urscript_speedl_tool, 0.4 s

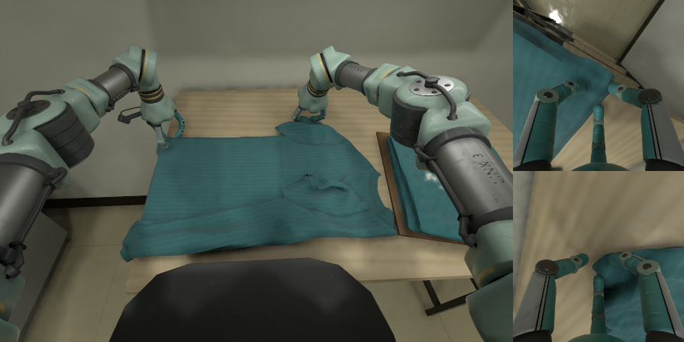R 163 513 671, -3 91 42, 4 42 -90, 36, tips 0 -25 146, 23 13 146, -22 13 147. L -270 520 566, 0 100 5, -89 -2 46, 37, tips 0 26 147, 24 -14 146, -23 -13 146. Base. Head -3 50. Camera 538, 0 77 64, 100 0 0

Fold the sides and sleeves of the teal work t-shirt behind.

speedl(in_tool([0.000, 0.002, 0.003, 0.00, 0.00, 0.00]), a=5) # right
rq_move(217) # right
set_thumb([0.000, 0.016, 0.000]) # right
set_index([-0.012, -0.006, 0.000]) # right
set_middle([0.012, -0.009, 0.000]) # right
speedl(in_tool([0.001, 0.000, 0.001, 0.01, 0.01, 0.00]), a=5) # left
rq_move(212) # left
set_thumb([0.000, -0.016, 0.000]) # left
set_index([-0.009, 0.004, 0.000]) # left
set_middle([0.012, 0.006, 0.000]) # left
set_base([0.000, 0.000, 0.000])
set_head([0.00, 0.00])
